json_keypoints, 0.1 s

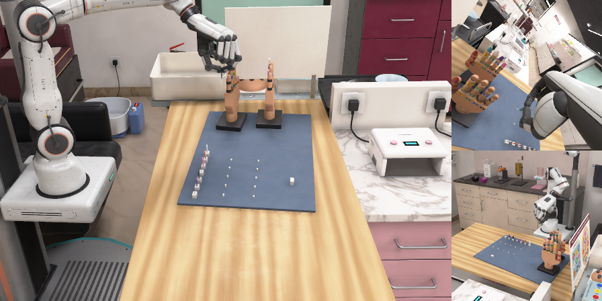R 577 168 243, 7 -24 -97, 97 -20 12, 0, tips 25 56 154, 27 75 156, 9 64 89, -14 60 80, -31 59 73. Base. Camera 714 -1308 823, -8 86 -50, 100 8 -2
{"arm": {"points": [568.2, 196.5, 359.1, 566.8, 170.2, 241.6, 586.3, 166.3, 243.9], "thumb": [24.7, 55.8, 154.1], "index": [26.7, 74.7, 156.2], "middle": [9.5, 64.2, 89.4], "ring": [-14.4, 59.8, 79.9], "little": [-30.9, 59.1, 72.8]}, "base": [0.0, 0.0, 0.000]}

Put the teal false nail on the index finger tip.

{"arm": {"points": [577.6, 246.8, 372.4, 575.8, 222.0, 254.6, 595.2, 217.9, 256.8], "thumb": [25.6, 65.8, 148.9], "index": [28.5, 65.0, 151.0], "middle": [9.5, 63.6, 89.7], "ring": [-14.8, 60.3, 79.4], "little": [-30.1, 58.9, 73.3]}, "base": [0.1, 0.1, 0.000]}
